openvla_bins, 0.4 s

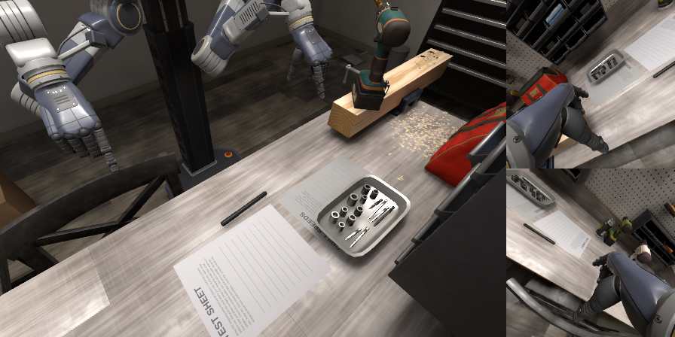R -300 -34 516, 0 66 75, 62 58 -52, 72, tips 15 -12 123, 16 105 124, 6 43 74, -10 40 66, -21 39 60. L 140 -220 686, 0 66 75, -62 -58 52, 72, tips 15 12 123, 16 -105 124, 6 -44 78, -10 -40 68, -22 -39 62. Camera 573, 0 -67 -75

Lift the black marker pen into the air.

128 118 116 128 128 128 190 128 128 128 128 128 128 128 128 128 128 128 128 128 128 128 128 118 116 128 128 128 191 128 128 128 128 128 128 128 128 127 128 128 127 128 128 128
